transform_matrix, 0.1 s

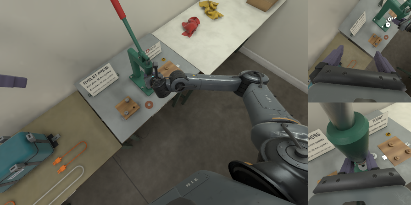R 576 -197 162, 80 -9 -59, -11 -99 0, 35. L 570 248 469, 29 -31 -90, -72 -69 1, 94. Base. Camera 208 -28 749, 32 -18 -93, -48 -88 0
right matrix: 0.585 -0.110 0.804 0.576 -0.064 -0.994 -0.089 -0.197 0.808 0.001 -0.589 0.162; gripper: 0.035
left matrix: 0.628 -0.723 0.288 0.570 -0.651 -0.690 -0.315 0.248 0.426 0.010 -0.905 0.469; gripper: 0.094
base: 0.000 0.000 0.000

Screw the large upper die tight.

right matrix: 0.563 0.287 0.775 0.577 0.170 -0.958 0.232 -0.196 0.808 0.001 -0.589 0.161; gripper: 0.025
left matrix: 0.628 -0.723 0.288 0.571 -0.652 -0.691 -0.313 0.249 0.425 0.008 -0.905 0.470
